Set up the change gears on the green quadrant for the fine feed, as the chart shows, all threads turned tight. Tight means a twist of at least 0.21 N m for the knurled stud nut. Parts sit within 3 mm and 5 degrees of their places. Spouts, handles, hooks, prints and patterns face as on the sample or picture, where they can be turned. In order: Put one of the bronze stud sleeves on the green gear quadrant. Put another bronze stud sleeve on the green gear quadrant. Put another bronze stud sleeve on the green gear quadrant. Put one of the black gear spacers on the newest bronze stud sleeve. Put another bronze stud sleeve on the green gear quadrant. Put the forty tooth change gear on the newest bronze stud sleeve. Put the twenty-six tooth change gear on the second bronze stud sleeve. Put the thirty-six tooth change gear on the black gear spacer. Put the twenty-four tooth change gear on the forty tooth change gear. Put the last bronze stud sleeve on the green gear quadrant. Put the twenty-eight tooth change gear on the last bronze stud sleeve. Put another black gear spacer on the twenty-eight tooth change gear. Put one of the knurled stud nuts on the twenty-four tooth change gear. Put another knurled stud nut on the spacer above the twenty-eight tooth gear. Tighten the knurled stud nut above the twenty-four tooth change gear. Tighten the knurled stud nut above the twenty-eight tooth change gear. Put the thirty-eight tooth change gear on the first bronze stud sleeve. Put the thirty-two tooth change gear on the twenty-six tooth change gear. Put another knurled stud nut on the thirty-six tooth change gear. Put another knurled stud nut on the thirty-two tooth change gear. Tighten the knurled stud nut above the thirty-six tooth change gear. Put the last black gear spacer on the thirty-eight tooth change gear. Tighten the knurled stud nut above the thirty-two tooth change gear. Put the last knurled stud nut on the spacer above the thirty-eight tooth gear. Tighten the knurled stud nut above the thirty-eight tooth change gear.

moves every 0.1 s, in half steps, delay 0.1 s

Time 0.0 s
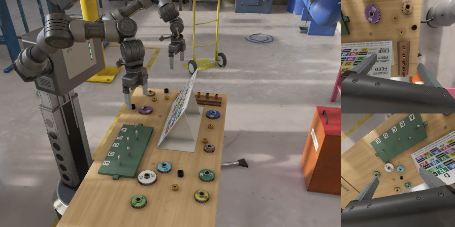C534 R462664515500600500546500589110e399590518 L504683639500600500546500589110e478599694

hold
R500496500 L500496500
R500486500e500486500 L500486500e500486500
R500472500e501472498 L500472500e500472500
R497460501e498460499 L498460499e500460500
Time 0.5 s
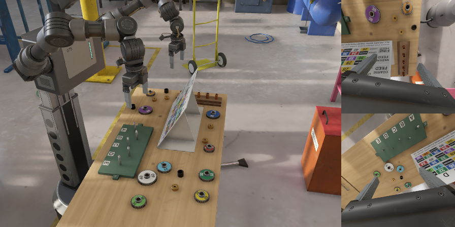C534 R463660515500600500546500589110e399587518 L504680639500600500546500589110e478596694

R497452501e498456504 L497450501e497456501
R498448499e499456506 L497448501e497454501
R500452500e501458503 L500454500e498456499
R500458500e500458500 L500460500e501460498
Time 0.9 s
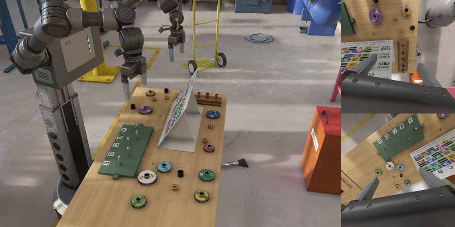C534 R462651515500600500546500589110e398580519 L504670639500600500546500589110e477588694

R501462498e500460500 L500460500e500460500
R501464498e501462498 L500464500e500462500
R500460500e500460500 L500460500e500460500
R499458502e500458500 L500458500e500460500
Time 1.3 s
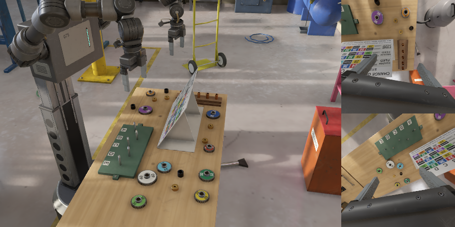C534 R463643515500600500546500589110e399571519 L504662639500600500546500589110e477580694

R499460502e501460498 L500460500e500460500
R500460500e501460498 L500460500e500460500
R500458500e500458500 L500458500e500458500
R498460499e498458499 L498460499e500460500
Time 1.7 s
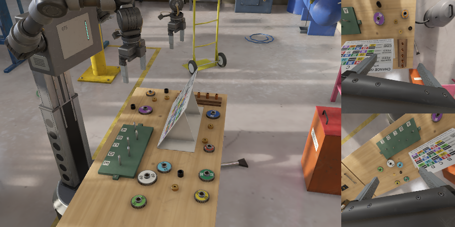C534 R462634515500600500546500589110e399562519 L504653639500600500546500589110e477571694

R498468499e498464495 L498468499e503464499
R498482499e501474494 L500482500e504476500
R500494500 L500494500
hold
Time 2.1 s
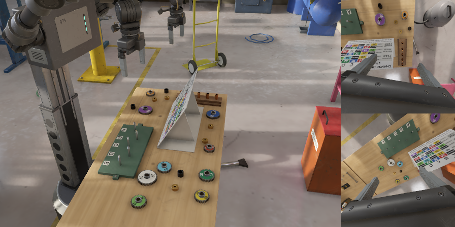C534 R462628515500600500546500589110e398555518 L504647639500600500546500589110e478563694

hold
hold
hold
B500500498
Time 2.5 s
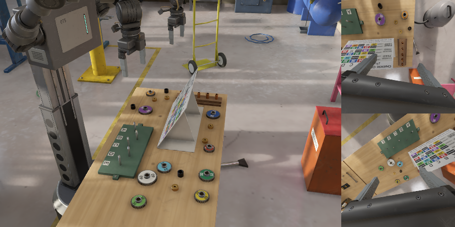C534 R463628515500600500546500589110e398554518 L504648639500600500546500589110e478563694

B500500490
B500500478
B500500466
R497502494 B500500456
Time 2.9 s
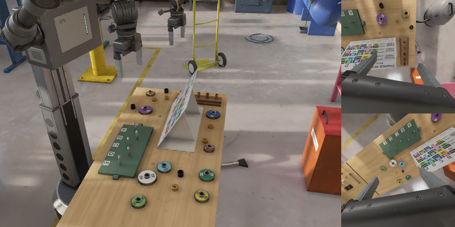C534 R458628511500600500550500587110e395554517 L504648633500600500550500587110e480563690

L497498494 B500500446
R496500495 L497498494 B500500438
R496498498 B500500431
B500500426
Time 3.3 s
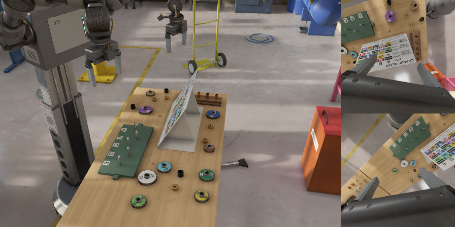C534 R436628494500600500564500577110e377555511 L503648606500600500564500577110e488563669

R497498501 B500500423
B500500422
B500500424
B500500426
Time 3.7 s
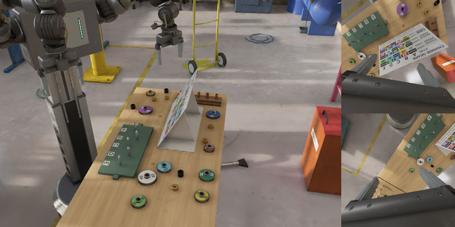C534 R402628478500600500580500560110e349554508 L494648572500600500580500560110e493563637

B500500429
B500500436
B500500444
B500500453
